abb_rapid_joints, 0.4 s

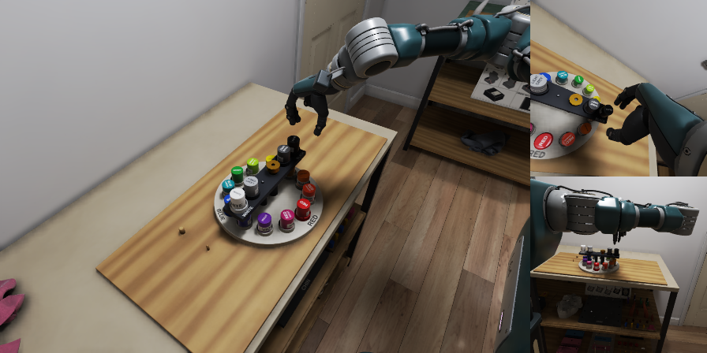R joints 89 71 -84 127 58 -79 68, 495 -233 200, 0 0 -100, 99 -17 0, 48, tips 15 15 125, 24 78 125, 7 78 126, -10 41 63, -21 40 56. Torso joints 694. Base. Camera 233 289 609, 42 -57 -71, -82 -58 -1
MoveAbsJ [88.7,70.6,-84.4,126.6,57.7,-78.9,68.1], vmax, fine, tool0;
g_MoveTo 48.1;
Set_thumb [15.2,15.2,124.6];
Set_index [23.9,78.4,125.5];
Set_middle [6.7,78.1,125.6];
Set_ring [-9.9,40.7,62.8];
Set_little [-21.4,39.7,56.0];
Set_torso [694.4];
Set_base [0.0,0.0,0.0];

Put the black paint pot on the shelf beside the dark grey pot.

MoveAbsJ [91.7,73.4,-82.6,133.0,61.5,-83.1,69.9], vmax, fine, tool0;
Set_thumb [15.3,14.6,124.6];
Set_index [23.9,78.5,125.5];
Set_middle [6.6,79.0,125.6];
Set_ring [-9.9,40.7,65.8];
Set_little [-21.0,39.1,59.7];
